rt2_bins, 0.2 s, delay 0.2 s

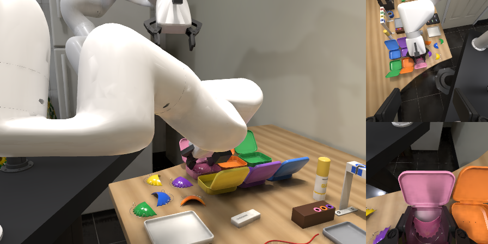R 462 12 37, -38 53 -76, 81 58 0, 53. L 358 135 330, 20 -49 -85, -92 -38 1, 89. Camera 562 -723 338, -20 95 -26, 98 21 1

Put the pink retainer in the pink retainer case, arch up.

0 128 128 128 128 128 128 110 128 128 128 128 128 128 0
